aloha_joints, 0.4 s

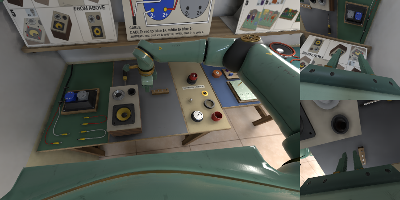R joints 86 12 -98 83 -127 95 -47, 475 -20 128, 0 -1 -100, 100 2 0, 18. L joints 120 -5 87 56 -45 -130 -3, 578 422 473, 23 -11 -97, 3 99 -11, 53. Torso joints 358. Base. Head -5 59. Camera 126 -6 596, 51 -4 -86, -9 -100 0
[2.087, -0.095, 1.524, 0.975, -0.790, -2.267, -0.060, 0.49, 1.499, 0.211, -1.714, 1.452, -2.223, 1.650, -0.823, 0.17, 0.358, 0.000, 0.000, 0.000, -0.085, 1.036]

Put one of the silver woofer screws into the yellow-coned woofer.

[2.090, -0.095, 1.524, 0.975, -0.791, -2.269, -0.059, 0.49, 1.390, 0.223, -1.707, 1.172, -2.212, 1.533, -1.039, 0.17, 0.357, 0.000, 0.000, 0.000, -0.085, 1.036]
